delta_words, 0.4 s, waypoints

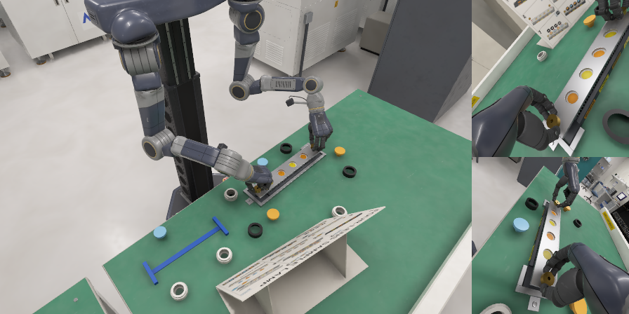R 51 857 674, 0 100 1, 88 0 47, 18, tips 15 30 124, 24 62 125, 6 64 125, -10 42 56, -22 41 51. L 287 858 884, 0 100 0, -25 0 97, 18, tips 15 -31 124, 23 -64 125, 5 -63 124, -10 -41 56, -22 -42 51. Base. Camera 906, -2 72 69, 100 3 0

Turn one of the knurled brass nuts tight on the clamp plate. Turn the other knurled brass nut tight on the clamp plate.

R right 2 up 1 cw 45 close 15t502521493i498491497m499490496r500502499l500501500 L right 0 cw 45 tipleft 1 close 15t501482494i498510497m500508496r500498499l500500500 B500500500
